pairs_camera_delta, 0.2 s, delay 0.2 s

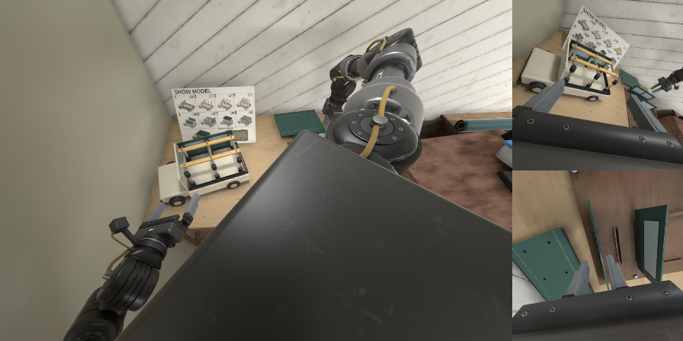R 360 -235 899, 0 54 84, 8 84 -54, 30. L -222 93 500, 7 -58 81, 93 -26 -26, 110. Base. Head -52 57. Camera 788, 0 -54 -84

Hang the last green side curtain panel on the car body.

R: position x=+12 y=+1 z=+7 rotation rx=+0.2 ry=+0.3 rz=-0.1 | L: position x=-1 y=+0 z=+0 | base forward=+0 left=+0 turn_left=+0.0 | head pan=+0.1 tilt=+0.0
